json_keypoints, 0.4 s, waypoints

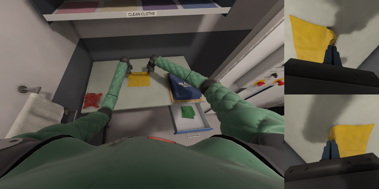R 906 -77 896, 22 18 -96, -97 -9 -24, 3. L 890 128 897, 25 -13 -96, 97 9 24, 2. Base. Head 0 58. Camera 136 -2 1665, 52 0 -85, 0 -100 0
{"right": {"points": [879.3, -98.7, 1010.9, 916.5, -76.3, 898.4, 894.7, -78.3, 893.1]}, "left": {"points": [860.3, 143.9, 1012.4, 900.7, 129.0, 899.9, 879.1, 127.0, 894.6]}, "base": [0.0, 0.0, 0.000], "head": [-0.002, 1.013]}

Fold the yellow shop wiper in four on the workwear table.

{"right": {"points": [866.2, -97.8, 997.1, 894.6, -77.0, 882.0, 874.9, -78.2, 878.7]}, "left": {"points": [850.0, 147.8, 998.4, 880.4, 130.8, 883.1, 860.7, 129.6, 879.8]}, "base": [0.0, -0.1, 0.000], "head": [-0.003, 1.010]}
